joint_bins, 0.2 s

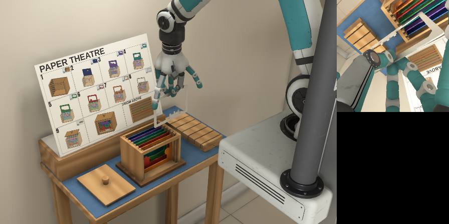R joints -10 19 116 -5 44 11, 530 71 1067, 4 -5 -100, 100 5 4, 1, tips 0 -6 147, 94 -31 142, 6 7 148, -6 8 148, -94 -31 142. Torso joints 786. Base. Camera -448 849 1757, 67 -53 -52, -61 -79 1

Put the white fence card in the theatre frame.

107 124 134 122 126 153 0 128 128 128 128 128 128 128 128 128 128 128 128 128 128 128 128 128 128 128
